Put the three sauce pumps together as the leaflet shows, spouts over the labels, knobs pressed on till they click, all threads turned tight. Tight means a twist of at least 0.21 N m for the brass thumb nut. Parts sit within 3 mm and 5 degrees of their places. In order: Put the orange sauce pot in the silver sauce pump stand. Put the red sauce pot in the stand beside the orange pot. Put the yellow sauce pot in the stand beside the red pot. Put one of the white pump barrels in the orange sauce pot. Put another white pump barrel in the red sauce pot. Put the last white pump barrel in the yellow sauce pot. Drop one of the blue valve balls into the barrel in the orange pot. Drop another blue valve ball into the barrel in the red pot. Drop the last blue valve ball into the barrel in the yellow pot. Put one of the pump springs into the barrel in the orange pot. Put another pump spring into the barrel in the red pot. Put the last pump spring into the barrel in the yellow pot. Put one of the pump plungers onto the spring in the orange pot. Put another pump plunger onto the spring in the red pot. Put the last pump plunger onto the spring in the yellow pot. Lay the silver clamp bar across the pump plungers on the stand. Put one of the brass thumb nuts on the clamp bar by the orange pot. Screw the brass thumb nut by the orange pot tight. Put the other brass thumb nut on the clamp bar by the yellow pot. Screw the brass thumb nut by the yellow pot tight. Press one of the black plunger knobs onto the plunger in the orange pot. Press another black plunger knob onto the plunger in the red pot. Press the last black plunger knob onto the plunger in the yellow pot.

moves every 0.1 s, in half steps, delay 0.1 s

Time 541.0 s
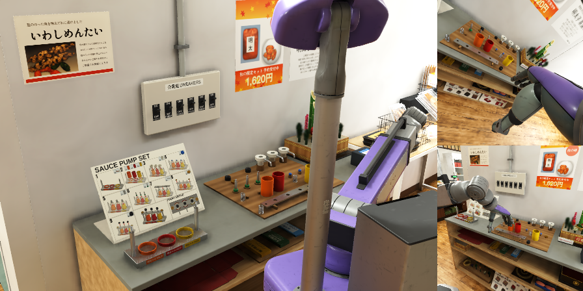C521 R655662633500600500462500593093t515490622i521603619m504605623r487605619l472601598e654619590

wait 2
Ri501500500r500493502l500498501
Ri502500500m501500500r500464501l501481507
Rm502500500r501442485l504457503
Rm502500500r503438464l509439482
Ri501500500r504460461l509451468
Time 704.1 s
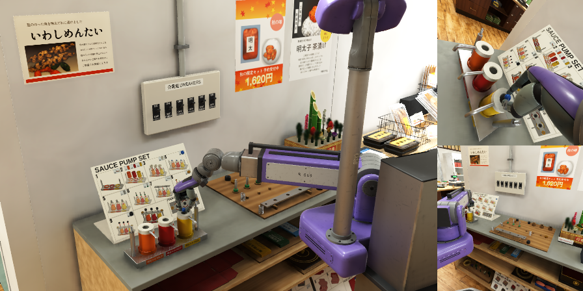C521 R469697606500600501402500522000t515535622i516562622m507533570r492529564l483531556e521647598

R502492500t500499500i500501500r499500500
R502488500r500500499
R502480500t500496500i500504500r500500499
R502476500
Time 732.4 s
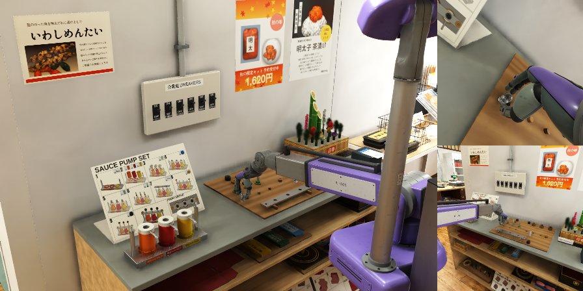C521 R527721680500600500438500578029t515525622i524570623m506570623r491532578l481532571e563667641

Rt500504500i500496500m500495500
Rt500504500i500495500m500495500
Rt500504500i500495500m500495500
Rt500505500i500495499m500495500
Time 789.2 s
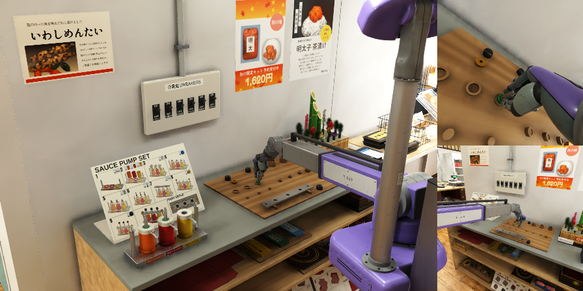C521 R549719722500600500455500589003t515537622i524560622m506552623r491531579l482533570e576666676

Rt502514494i498493498m500495496r500499496l501499497
Rt503518491i498489497m499493495l502499496
Rt503516493i498488497m499494497r500499496
Rr500499496l502500496
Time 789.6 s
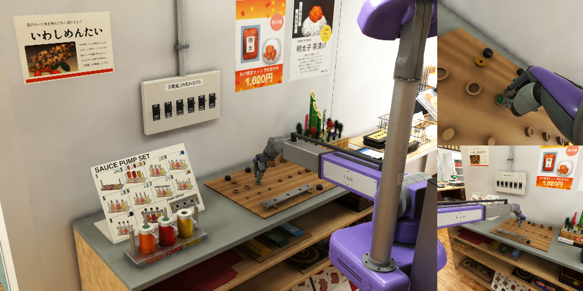C521 R549719722500600500455500589000t515540621i524560622m506549620r491531576l482532568e576666676

Ri497488496m500495498r500499496l501499496
Rt504514494i498490497m500496498r500499496l501499496
Rt503508497i498493498m500499500r500499496l501499496
Rt503507498r500499496l501500496
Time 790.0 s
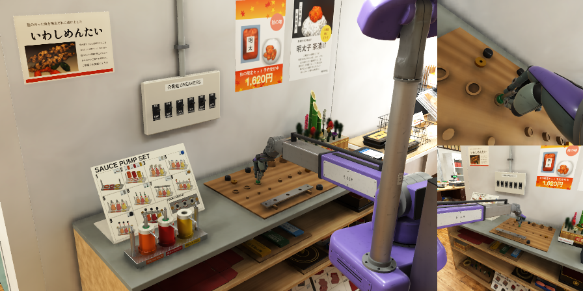C521 R549719722500600500455500589000t514540621i524559622m506548620r491529572l483531562e576666676

Rt503506498m500500501r500499496
Ri499493498r500499496l500500498
Rr500500496l500500498
Rt503509497i499492498m500499499r500500496
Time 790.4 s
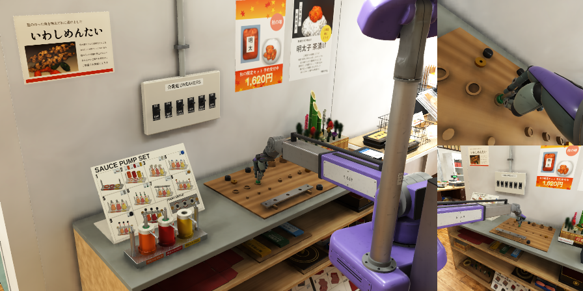C521 R549719722500600500455500589000t514539621i524560622m506548621r492528568l484531558e576666676

Rt503507497i498493498m500500499
Rt502503499i499497499r500500499
Rt499500500i500501500m500500501r500500501l500500501
Rt500499500m500501501
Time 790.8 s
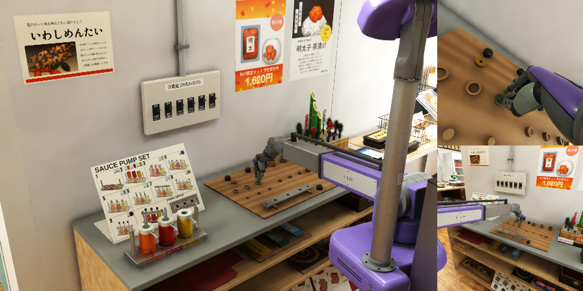C521 R549719722500600500455500589000t515539622i524559622m506548621r492528566l483531556e576666676

Ri500501500r500500501
Rt500499500i500501500m500502500
Rt500499500i500501500m500502500
Rt500495500i500505500m500506500r500500501l500500501
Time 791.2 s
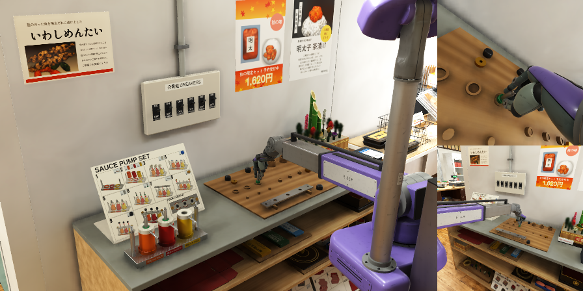C521 R549719722500600500455500589003t514537622i524561623m506549622r492528567l483531557e576666676

Rt500492500i500510500m500513501r500501505l500500502
Rt501489500i500513500m500518501r500501506l499501508
Ri500509500m500515501r500502508
Rr500502506l499501507
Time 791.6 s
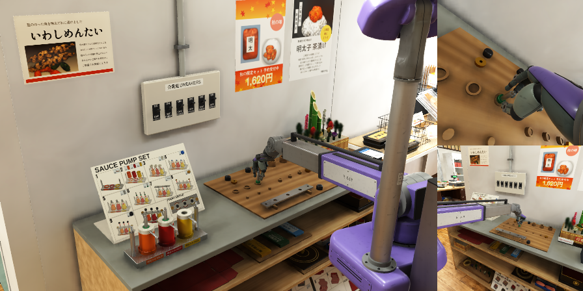C521 R549719722500600500455500589025t515528622i524572623m506564623r492529572l483531562e576666676

Ri499500500m501503500l500501506
Ri499498500l500501505
Rl500501504
Ri500497500r499501501
hold
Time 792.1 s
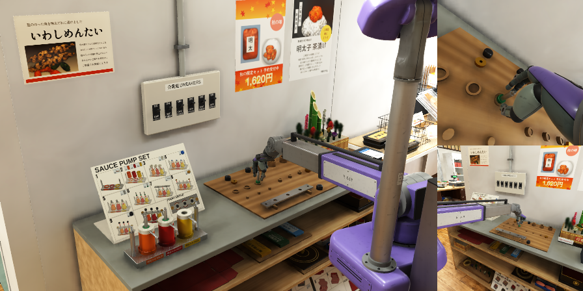C521 R549719722500600500455500589031t515525622i523572623m507570623r492531578l482532570e576666676

Ri500498500
R502494498
R502480498
R502464498
R502450498
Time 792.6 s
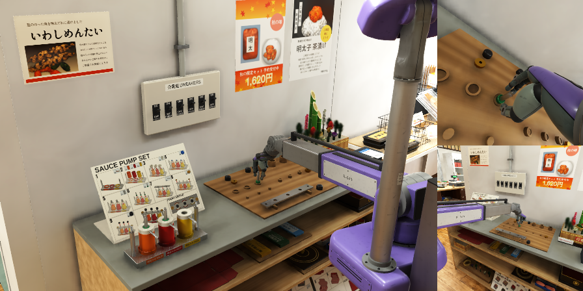C521 R549718721500600500455500589030t515525622i523570623m507570623r491532579l482532570e576665676

R502446498
R502448498
R502458498
R502474498
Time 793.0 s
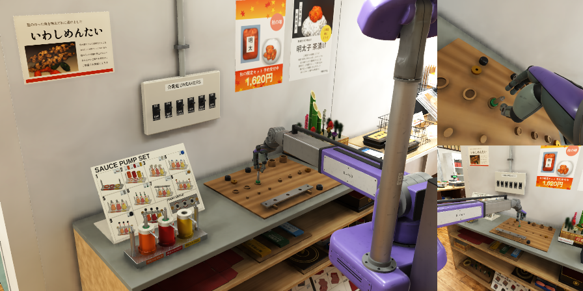C521 R549707721500600500455500589030t515525622i523570623m507570623r491532579l482532570e576656676

hold
hold
hold
hold
R502516500
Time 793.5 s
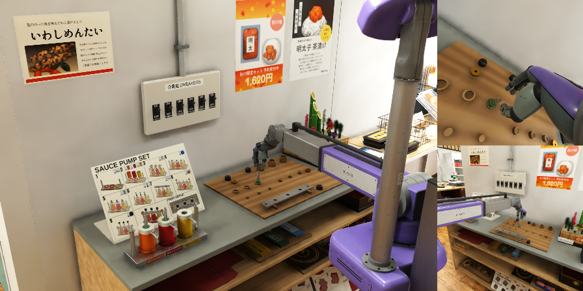C521 R549705721500600500455500589030t515525622i523570623m507570623r491532579l482532570e576654676

R502534500
R502548500
R502548498
R502546498
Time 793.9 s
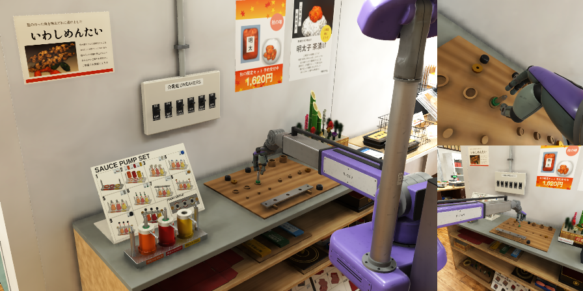C521 R549711722500600500455500589030t515525622i523570623m507570623r491532579l482532570e576659676

R502536498
R502522498
hold
hold
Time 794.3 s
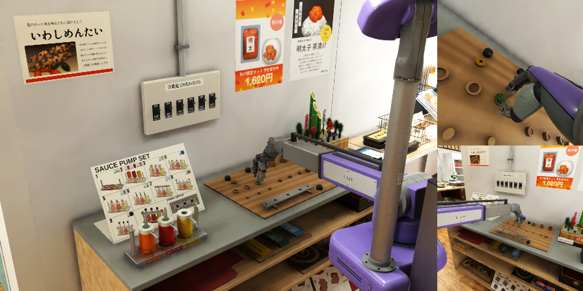C521 R549719721500600500455500589030t515525622i523570623m507570623r491532579l482532570e576666676

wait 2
Rt500501500i500501500m500499500
Rt500504500i500497500m500496500
hold
Rt500504500m500496500
Rt500504500i500497500m500496500
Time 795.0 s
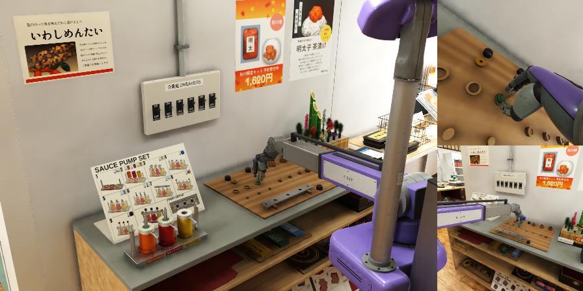C521 R549719721500600500455500589025t515528622i523569623m507567623r491532579l482532570e576666676

Rt500504500i500497500m500496500
Rt500504500i500497500m500496500
Rt500504500i500497500m500495500
Rt500504500i500497500m500495500
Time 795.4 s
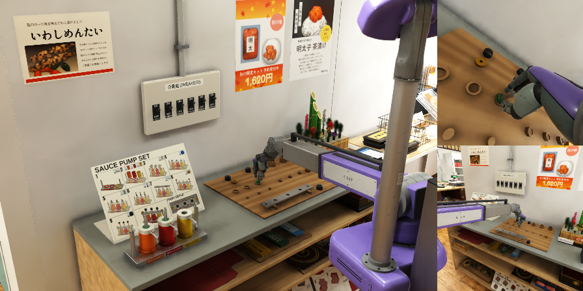C521 R549719721500600500455500589015t515533622i523565623m507561623r491532579l482532570e576666676

Rt500504500i500497500m500495500
Rt499503500i500497500m500495500
Rt499503500i500497499m500495500
Rt500504500i500496499m500495500
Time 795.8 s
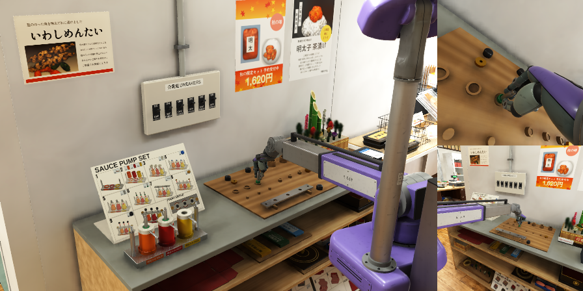C521 R549719721500600500455500589006t515537622i523561623m507555623r491532579l482532570e576666676

Rt500502500i500499500
Rt501506497i500499500m499498498r500499498l501500499
Rt502513494i499495499m499496497r501499496l501499496
Rt502518492i498491498m499493496l502499496
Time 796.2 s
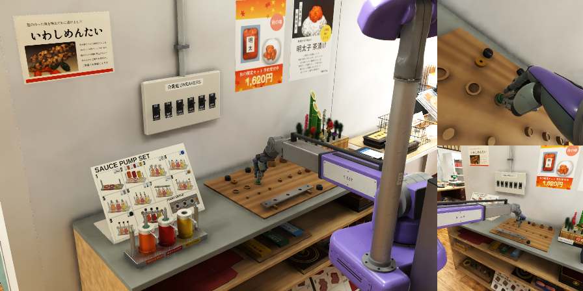C521 R549719721500600500455500589002t515539621i524561623m506551622r491531578l482532570e576666676

Rt502512495i498491498m500496498r500499496l502499496
Rt502506498i499494499m500499500r500499496l502500496
Rt502504499i499495499m500500501r500499496l501499496
Rt502507498i499494499m500499500r500499496l501499496
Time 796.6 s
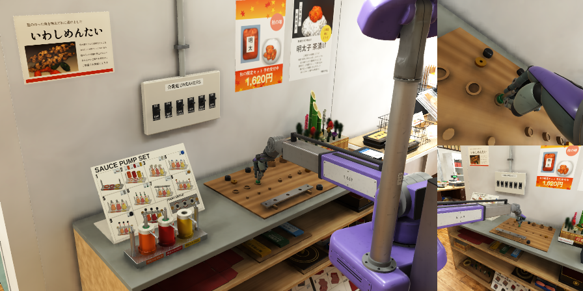C521 R549719721500600500455500589000t515540621i523561623m506549621r492530574l484531564e576666676

Rt502510496i499493498m500498499r500499496l500499496
R500488498t502511495r500499496
R500472498t502511496i499492498m500497499r500499496l500500498
R495458488502498500500t502508497i499493498m500499499r500499496l500500498
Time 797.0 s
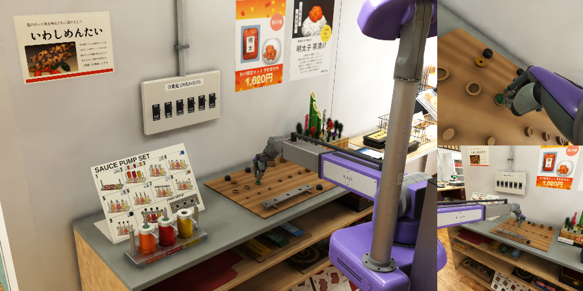C521 R549718721500600500455500589000t515541621i524561623m506548621r492529569l483530560e576665676

R486452473500496500500t501505499m500499500r500500496l500501498
R471448454500492500500t501507498r500500496
R455442439500488500500t501506498i499494499
R448438427500484500500t502509497i499494499r500500497
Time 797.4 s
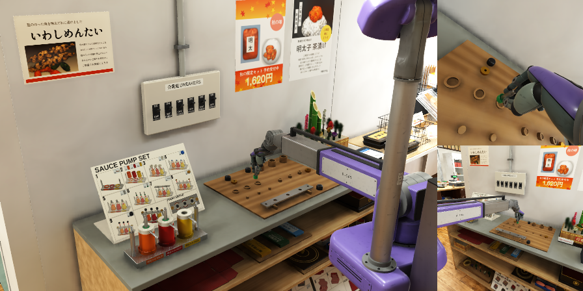C521 R546710717500600500452500588000t515540622i524561622m506548621r492529566l483531557e574658672

R443438418500484500500t502511496i498492498m499498499
R443442418500484500500t502513495i498491498m499497498
R439446414498484502500t502514494i498490497m499496497
R439454414498484502500t503516493i498489497m500495497
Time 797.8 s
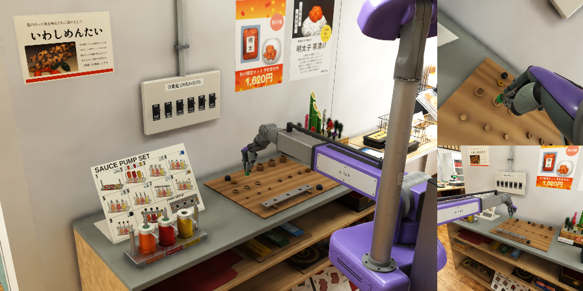C521 R533697700501600501442500582000t515540622i524561623m505548621r492528564l483531557e567648659

R437462412498484500500m500495497
R435468408500482500500i498488497
R433472408500482500500t503516493
R433474406500482502500t503517493m499495498
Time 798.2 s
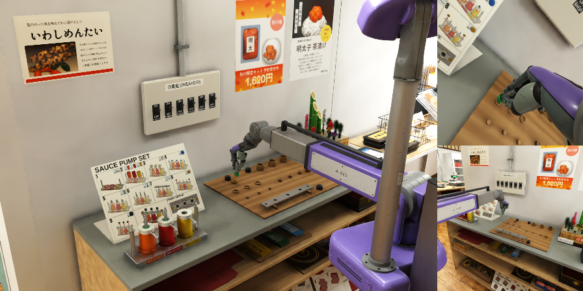C521 R520690682501600501434500575000t515541621i524560622m506547620r492528564l483531557e558642646

R435474408498484502500
R435472408498484502500
R435470410498484500500t504518492i497488496m500494497
R433468410498482500500
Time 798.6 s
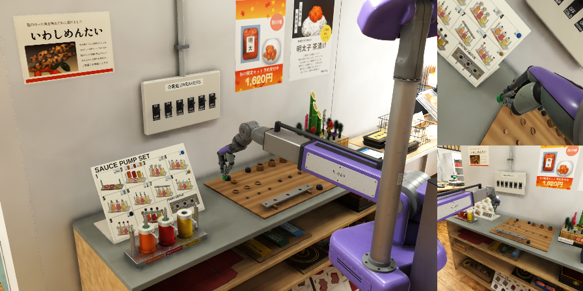C521 R507686664500600500426500567000t514541622i525560622m505547621r492528564l483531557e549638632

R433468410500482500500
R433472408500484502500
R435482408500484502500
R438492404498482502500
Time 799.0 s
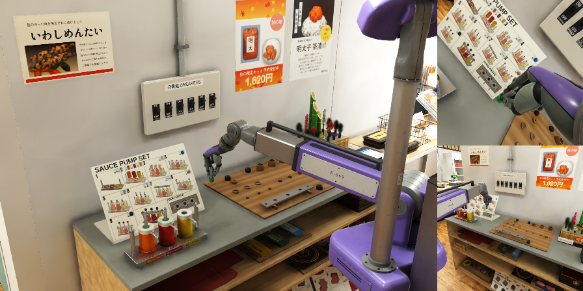C521 R493680647500600501419500558000t515541622i524560622m504546620r492528564l483531557e539633620

R440500402498482500500
R444506401498482500500
R444512399500482500500
R446514401500482502500
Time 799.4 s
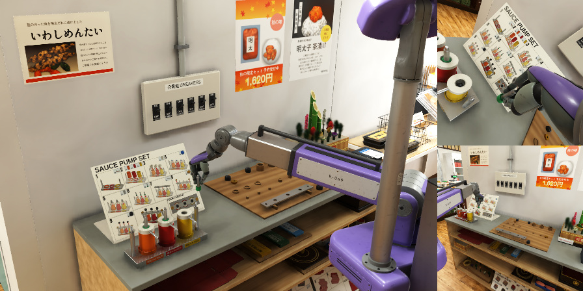C521 R481681627501600500412501548000t515541622i524560622m504546620r492528564l483531557e530633606

R449516409498484502500t505516493m501496498
R457518421498486502500t505518492m501495497
R469520440498490500500t505516493m501496498
R482524463500494500500t504514494i498489497m500497498
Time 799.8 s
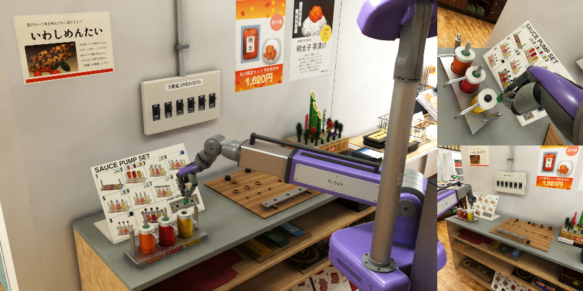C521 R471685610500600500408500539000t516541622i524560622m506546621r492528564l483531557e522636594

R493528484t503513495m499498499l501500500
R498526496t502512495i498489497
Rt501507497i498492498m500499500
hold
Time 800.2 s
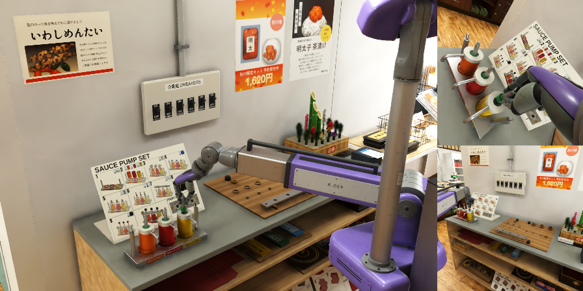C521 R469690607501600500407500537000t516540622i524561623m506547621r492528564l483531556e520641590

Rm500499500l500500501
Rt502509497
R504498500
R506498502
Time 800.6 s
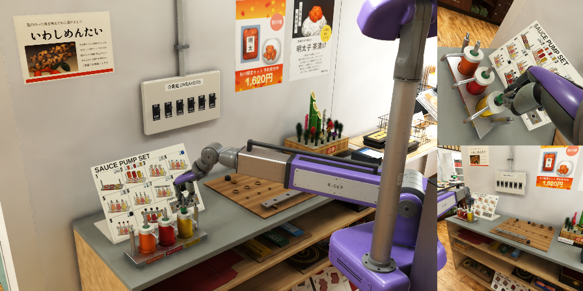C521 R469690607501600500407500537000t516539622i524560622m506547621r492528564l483531556e520641590

R508498502
hold
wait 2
R502500500
R502504502
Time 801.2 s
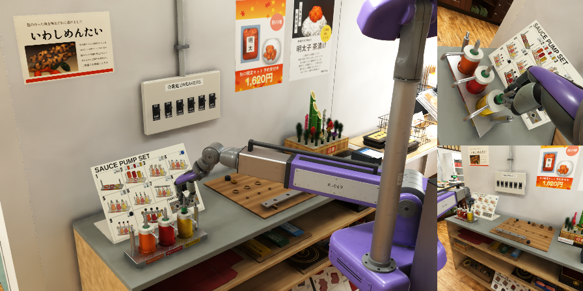C521 R470690607501600500407500537000t516540622i524561622m506547622r492528564l483531556e520641591

R502508502
R502508500
R504510498
R504510500
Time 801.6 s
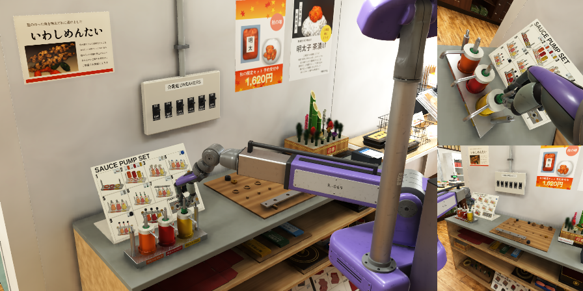C521 R470692608501600500407500537000t516540622i524561622m506547622r492528564l483531556e520643591

R502510500
R502510500
R502510500
R502510500
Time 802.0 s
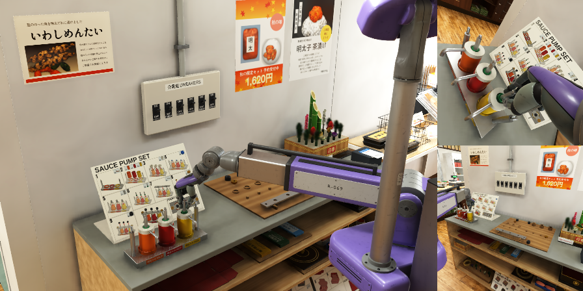C521 R470694607501600500407500537000t516540622i524561622m506547622r492528564l483531556e520645591

R502506500
R502502500
R502498500t501510496m500499499
Rm500498499
